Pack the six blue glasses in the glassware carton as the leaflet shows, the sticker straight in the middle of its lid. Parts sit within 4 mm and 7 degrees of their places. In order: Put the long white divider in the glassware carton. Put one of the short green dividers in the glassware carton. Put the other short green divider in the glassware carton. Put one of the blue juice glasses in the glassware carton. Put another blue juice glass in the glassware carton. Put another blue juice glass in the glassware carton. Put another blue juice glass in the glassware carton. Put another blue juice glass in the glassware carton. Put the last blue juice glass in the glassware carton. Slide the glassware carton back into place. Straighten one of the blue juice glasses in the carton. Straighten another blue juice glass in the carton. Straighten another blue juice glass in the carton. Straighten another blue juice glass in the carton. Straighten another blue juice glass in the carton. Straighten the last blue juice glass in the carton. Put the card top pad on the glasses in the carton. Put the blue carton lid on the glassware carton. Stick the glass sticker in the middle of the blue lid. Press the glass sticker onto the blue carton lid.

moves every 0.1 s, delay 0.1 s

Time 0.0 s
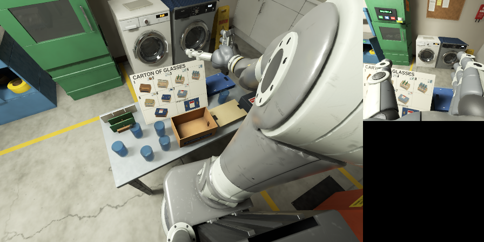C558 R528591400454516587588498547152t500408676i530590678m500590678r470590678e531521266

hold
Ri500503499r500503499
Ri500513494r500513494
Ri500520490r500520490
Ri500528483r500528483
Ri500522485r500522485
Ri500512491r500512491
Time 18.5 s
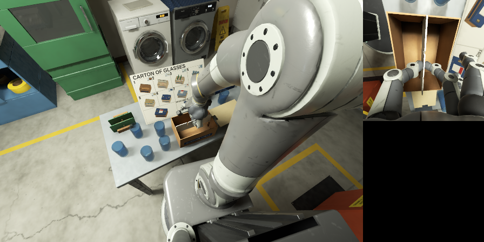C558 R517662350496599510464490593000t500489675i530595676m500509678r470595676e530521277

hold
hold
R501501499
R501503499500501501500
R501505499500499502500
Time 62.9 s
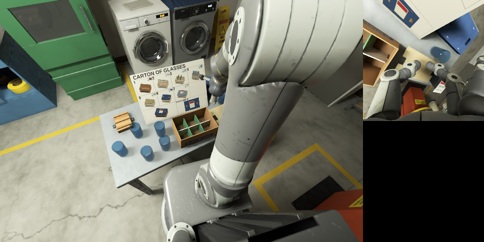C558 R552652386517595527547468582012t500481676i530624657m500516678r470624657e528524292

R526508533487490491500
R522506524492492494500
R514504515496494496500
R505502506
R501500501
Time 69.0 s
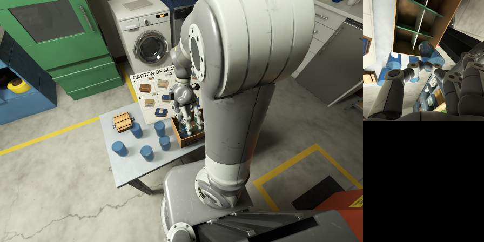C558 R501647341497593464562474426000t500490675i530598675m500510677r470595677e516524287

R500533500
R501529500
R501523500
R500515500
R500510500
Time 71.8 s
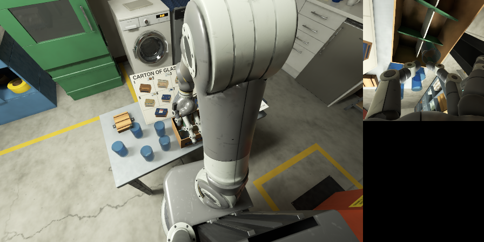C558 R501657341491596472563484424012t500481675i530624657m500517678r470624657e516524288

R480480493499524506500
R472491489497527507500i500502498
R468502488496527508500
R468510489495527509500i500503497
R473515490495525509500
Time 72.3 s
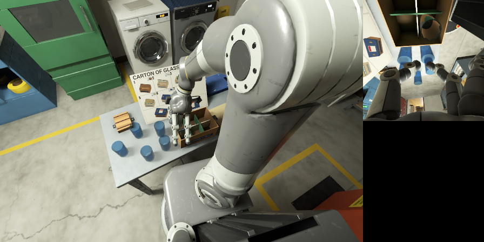C558 R488649337470593477528486405012t500481675i530622659m500517678r470624657e527521279

R480518493495521508500
R488514495496515505500
R495507498
R500502499500501501500
hold
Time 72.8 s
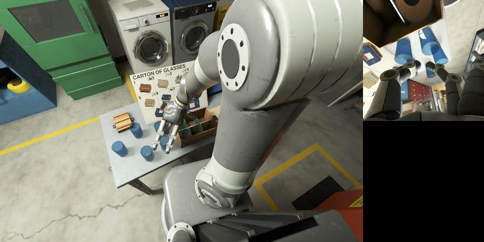C558 R478656333454587483497480402012t500481675i530622659m500517678r470624657e524522281

hold
R502512499t500497500m500502500
R505523498500499501500
R504524498
R502519499
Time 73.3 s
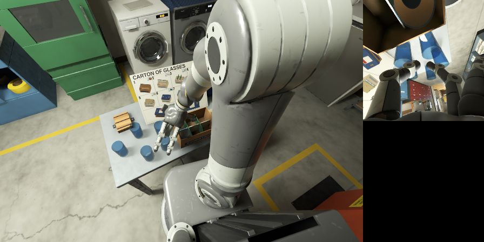C558 R479661333453586483498480402015t500480675i530622659m500518678r470624657e520523285

R501515499e483505512
R501513500
R500508500
hold
hold
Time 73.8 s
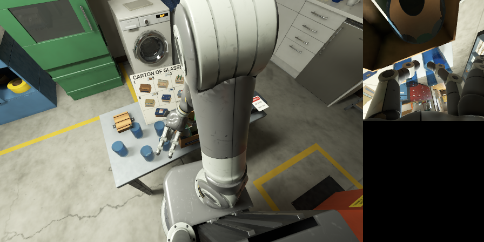C558 R480669333453586483499480402017t500478675i530622659m500519678r470624657e512526291

hold
Rt500503500i500502498m500496500
Rt500504500m500495500
Rm500495500
Rt500504500i500503497m500495500
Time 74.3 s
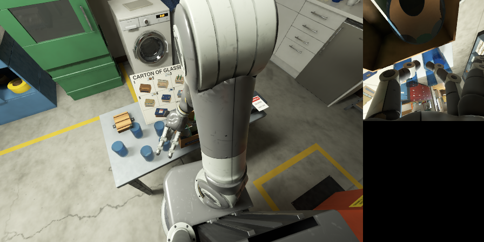C558 R480669333453586483499480402011t500481675i530621660m500515678r470624657e512526292

Rt500504500m500495500
Rt500504501m500495500
Rt500504501m500494500
Rt500504500
Rt500501499m500498499
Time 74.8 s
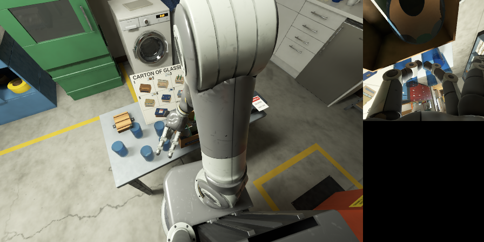C558 R480669333453586483499480402001t500486676i530621661m500509679r470624657e512526291

Rt500507496i500502498m500488494r500497502
Rt500514493i500499501m500478488r500493506
R500496500t500519491i500495504m500472484r500492506
R500490500i500493505r500492506
R500483500t500517492i500492506r500492506
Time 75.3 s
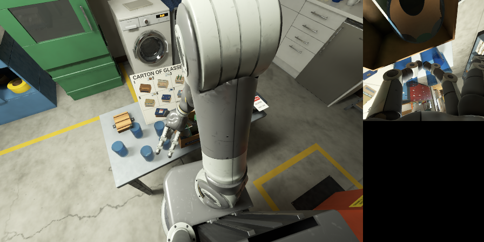C558 R480668333453586483499480402000t500488675i530617664m500508678r470617662e513525291

R500477500i500492506r500492505
R501468500i500492505r500492505
R503460501499499500500i500495503r500492505
R508452504499498500500r500493504
R515447507498498500500i500496502r500493504
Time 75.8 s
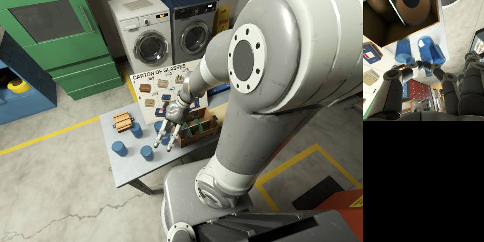C558 R481651333453586483499480402000t500488675i530606671m500508678r470606670e527521279

R528452511498498500500r500493504
R541465516498497499500i500495503r500494503
R550483520498497499500i500496502r500494503
R554498522498498500500
R554507521498498500500
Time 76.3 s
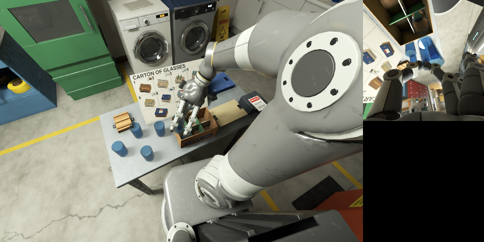C558 R501632341454586479503478402000t500488675i530600674m500508678r470597675e539521270

R549512519498498499500i500498501
R537513515498498499500
R526512511e477507533
R514508505
hold
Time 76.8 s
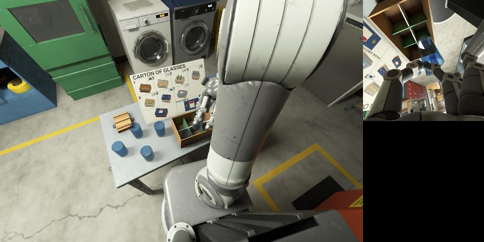C558 R522638349454586475506475403000t500488675i530598675m500508678r470595676e525523288

hold
hold
R500509501500499500500
R501518501
R500526501
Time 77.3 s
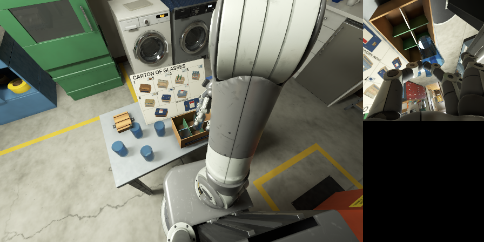C558 R522641349455586475507476403000t500488675i530598675m500508678r470595676e523524291

R500530500
R501533500
R501534500
R501532500
R500527499
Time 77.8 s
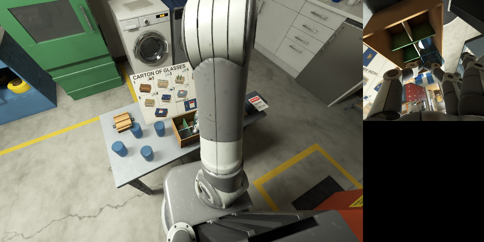C558 R522659349455585475507475403000t500488675i530598675m500508678r470595676e515530306

R500519500
R500512500
R500508500
R501507500
R501504500
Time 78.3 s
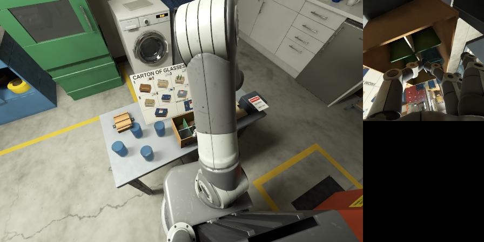C558 R522668349455586475507475403000t500488675i530598675m500508678r470595676e512535314

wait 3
R500501500t500512494i500499500m500479489
Rt500504498m500492497
Rt500499500i500501500m500501500
Rt500498500i500501500m500502500
Rt500497500m500503500
Rt500496500m500503499
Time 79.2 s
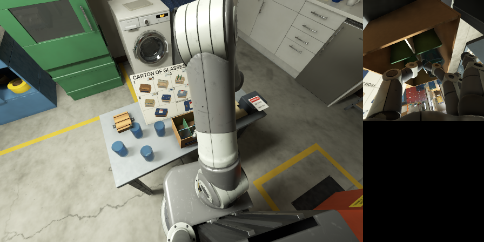C558 R522668349455586475506476403001t500486675i530598675m500510678r470595676e512535315

Rt500494501i500513492m500507500r500514493
Rt500496501i500519488m500505500r500517491
Rt500498501i500520487r500517490
Ri500514490r500516489
R500499500501499500500i500509493r500513490
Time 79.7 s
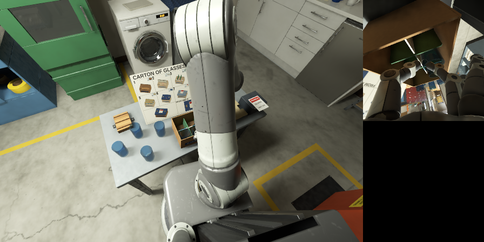C558 R522668349455586475506475403012t500481676i530617663m500516678r470612667e512536315

R500497499505499500500i500505495r500509492
R500494499509500501500i500503497r500505496
R500485499508501501500
R500477500503500500500
R500472500i500501499
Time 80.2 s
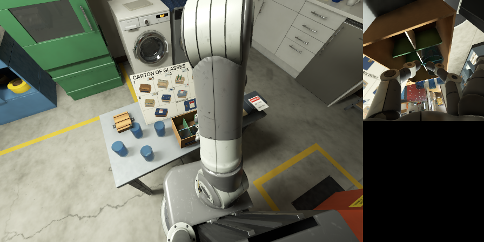C558 R522664349454587484507486401012t500481676i530624658m500516678r470625657e515531308

R498471500500500499500
R493475500504501498500
R487481501508501497500
R484483500510502497500
R481487501511503497500
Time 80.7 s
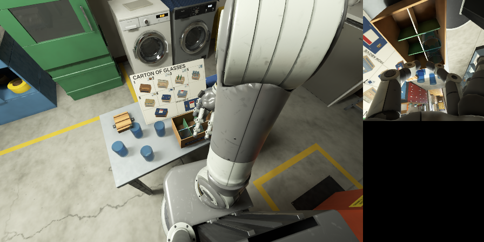C558 R519651349457590492505493400012t500481676i530625657m500516678r470625657e524523288

R476493501513503496500
R473496502515504495500e538501459
R470496502515504495500e526503467
R460498504512502495500e507501485
R449501507506500495500e487499506
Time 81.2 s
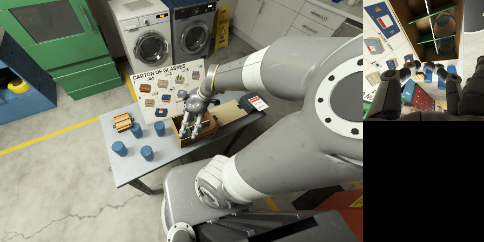C558 R504647351465592518500519402012t500481676i530625657m500516678r470625657e544522265

R451505508496496496500e468497527
R459507507487493499500
R465508507482491501500
R468510507481491502500
R471511507482491502500
